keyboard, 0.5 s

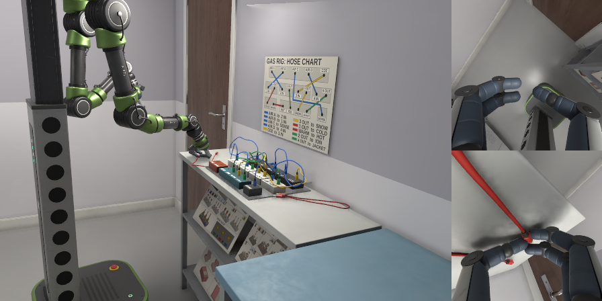R -117 479 1775, -5 77 63, -88 -33 34, 0, tips 0 -7 127, 12 13 130, -12 3 128. L -497 276 1943, -9 94 33, 86 24 -44, 16, tips 0 17 130, 12 -16 131, -12 -16 130. Base. Camera 1334, 1 24 97, 100 -3 0

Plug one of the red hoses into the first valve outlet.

R> r20 thumb 0 -4 3 index 0 2 0 middle 0 2 2
